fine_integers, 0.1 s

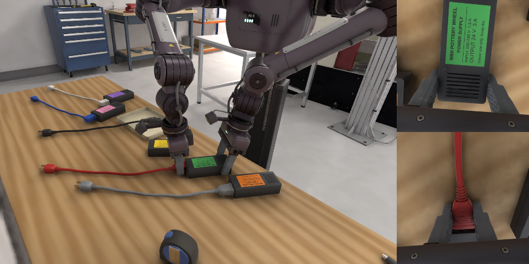R 535 -57 19, -6 6 -100, -72 -69 0, 25. L 455 42 20, 17 -19 -97, -74 -68 0, 58. Base. Camera 1008 268 472, -75 -42 -50, -51 86 4
53490,-5736,1851,-28622,12159,1210,2546,45483,4229,1994,27582,-12143,3630,5787,0,0,0

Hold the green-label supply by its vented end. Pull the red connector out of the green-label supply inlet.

54323,-6768,1787,-28524,12409,586,0,44812,5176,1795,27589,-12303,3318,4779,8,-3,0
